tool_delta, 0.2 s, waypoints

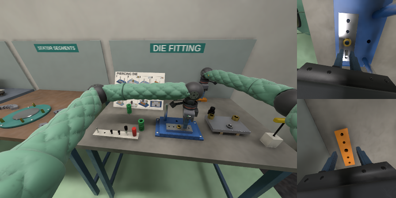R 475 420 811, 0 100 0, -13 0 -99, 60. L 205 401 418, 1 100 1, 29 -1 96, 20. Base. Camera 475, 0 49 87, 100 0 0

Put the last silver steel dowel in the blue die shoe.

R500500500 L501500486 B500500500
